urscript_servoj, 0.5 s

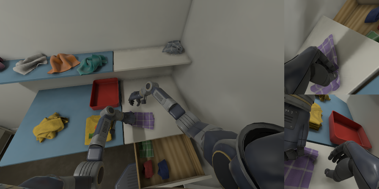R joints 10 41 -42 46 60 -60 -58, 567 -40 838, -6 3 -100, 41 91 0, 25, tips 14 26 125, 21 67 125, 4 67 125, -13 67 122, -27 69 109. L joints -16 18 7 60 41 -73 -105, 446 3 777, 16 -9 -98, 17 98 -6, 0, tips 13 -33 124, 17 -47 124, 4 -46 125, -12 -47 122, -27 -49 109. Torso joints 695. Base. Head -10 52. Camera 113 -18 1549, 60 -10 -79, -17 -98 0
servoj([0.1821, 0.7207, -0.7309, 0.7996, 1.0490, -1.0412, -1.0074]) # right
rq_move(187) # right
set_thumb([0.014, 0.026, 0.125]) # right
set_index([0.021, 0.067, 0.125]) # right
set_middle([0.004, 0.067, 0.125]) # right
set_ring([-0.013, 0.067, 0.122]) # right
set_little([-0.027, 0.069, 0.109]) # right
servoj([-0.2878, 0.3140, 0.1248, 1.0398, 0.7141, -1.2662, -1.8280]) # left
rq_move(255) # left
set_thumb([0.013, -0.033, 0.124]) # left
set_index([0.017, -0.047, 0.124]) # left
set_middle([0.004, -0.046, 0.125]) # left
set_ring([-0.012, -0.047, 0.122]) # left
set_little([-0.027, -0.049, 0.109]) # left
set_torso([0.695])
set_base([0.000, 0.000, 0.0000])
set_head([-0.1741, 0.9064])

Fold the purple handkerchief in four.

servoj([0.1830, 0.7196, -0.7308, 0.7992, 1.0490, -1.0410, -1.0096]) # right
rq_move(131) # right
set_thumb([0.014, 0.021, 0.124]) # right
set_index([0.021, 0.085, 0.126]) # right
set_middle([0.004, 0.085, 0.128]) # right
set_ring([-0.013, 0.071, 0.122]) # right
set_little([-0.024, 0.087, 0.107]) # right
servoj([-0.2876, 0.3147, 0.1252, 1.0373, 0.7146, -1.2653, -1.8291]) # left
set_thumb([0.017, -0.052, 0.117]) # left
set_index([0.020, -0.036, 0.119]) # left
set_middle([0.004, -0.041, 0.123]) # left
set_base([0.000, 0.000, 0.0002])
